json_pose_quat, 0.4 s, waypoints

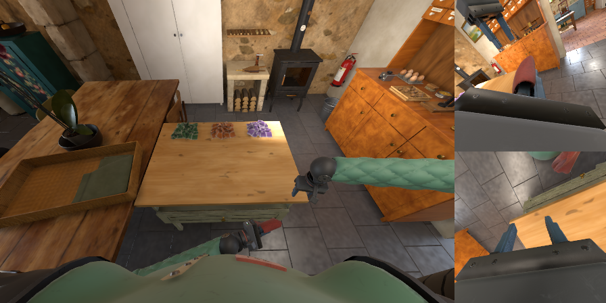R 431 -338 946, 0 1 -100, 16 99 1, 59. L 321 -202 867, 35 -94 0, -68 -26 -68, 4. Base. Head 0 50. Camera 134 -5 1608, 64 0 -77, 0 -100 0
{"right": {"position": [0.431, -0.338, 0.946], "rotation": [0.002, -0.082, -0.997, -0.004], "gripper": 0.059}, "left": {"position": [0.321, -0.202, 0.867], "rotation": [0.161, 0.392, -0.588, 0.689], "gripper": 0.004}, "base": [0.000, 0.000, 0.000], "head": [-0.002, 0.872]}

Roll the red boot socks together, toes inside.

{"left": {"position": [0.321, -0.203, 0.867], "rotation": [0.160, 0.392, -0.587, 0.690], "gripper": 0.000}, "base": [0.000, 0.000, 0.001]}
